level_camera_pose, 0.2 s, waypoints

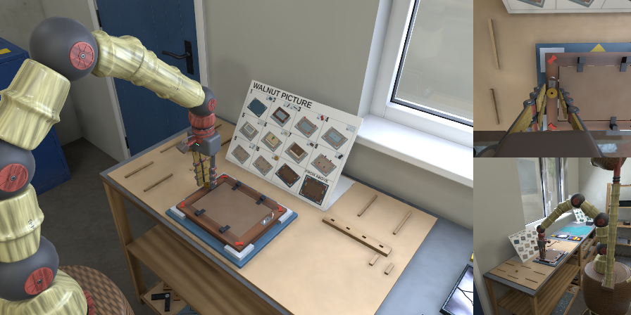R -105 739 910, 0 100 0, 76 0 -65, 29. Camera 1597, -1 58 81, 100 2 0
R474685478500600500576500435029

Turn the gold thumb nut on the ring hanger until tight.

R474685478500600500583500444029
